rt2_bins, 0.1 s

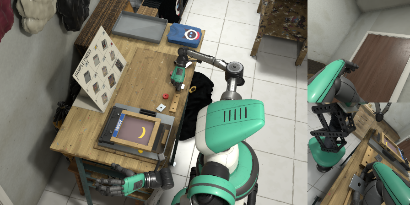R 335 -542 14, 0 -1 -100, -1 100 -1, 18, tips 17 23 107, 17 69 108, 6 44 66, -10 40 59, -21 40 53. L 450 326 457, 99 -12 -9, -15 -89 -44, 96, tips 15 12 123, 21 -106 124, 4 -106 125, -13 -107 122, -28 -104 102. Base. Camera 166 878 1640, 14 -61 -78, -96 -26 4

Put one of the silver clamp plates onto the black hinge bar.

0 128 128 128 128 128 128 245 128 128 128 128 128 128 128 128 127 128 128 128 128 128 127 128 128 128 128 128 128 0 128 128 128 128 128 128 128 128 128 128 128 128 128 128 128 128 128 128
